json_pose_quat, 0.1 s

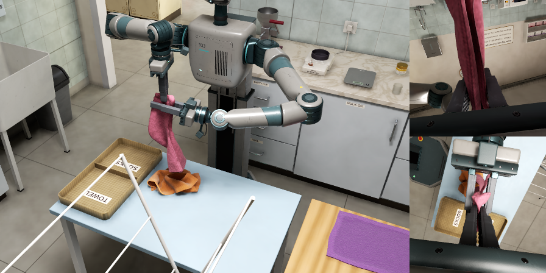R 618 20 1285, 0 0 -100, 98 20 0, 5. L 626 -18 1257, 20 -97 15, 98 20 0, 25. Base. Camera 1766 738 2092, -73 -35 -59, -43 90 0
{"right": {"position": [0.618, 0.020, 1.285], "rotation": [0.002, -0.633, -0.774, 0.001], "gripper": 0.005}, "left": {"position": [0.626, -0.018, 1.257], "rotation": [0.587, 0.411, 0.505, -0.481], "gripper": 0.025}, "base": [0.000, 0.000, 0.000]}

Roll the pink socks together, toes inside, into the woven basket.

{"right": {"position": [0.617, 0.021, 1.285], "rotation": [0.002, -0.632, -0.775, 0.001], "gripper": 0.000}, "left": {"position": [0.626, -0.020, 1.259], "gripper": 0.000}}
